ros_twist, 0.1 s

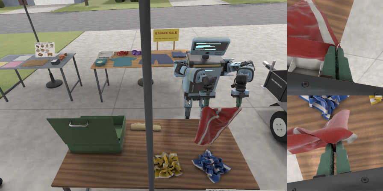R 634 -119 415, 26 0 -97, 1 -100 0, 6. L 632 124 419, 26 2 -96, 1 100 2, 2. Base. Camera 1730 -520 1265, -83 -6 -56, -4 100 -5

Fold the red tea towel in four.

right_twist: {linear: {x: 0.113, y: -0.001, z: -0.020}, angular: {x: -0.01, y: -0.55, z: 0.00}}
right_gripper: {position: 0.004}
left_twist: {linear: {x: 0.111, y: 0.004, z: -0.021}, angular: {x: -0.01, y: -0.55, z: 0.01}}
left_gripper: {position: 0.000}
cmd_vel: {linear: {x: 0.000, y: 0.000}, angular: {z: 0.00}}
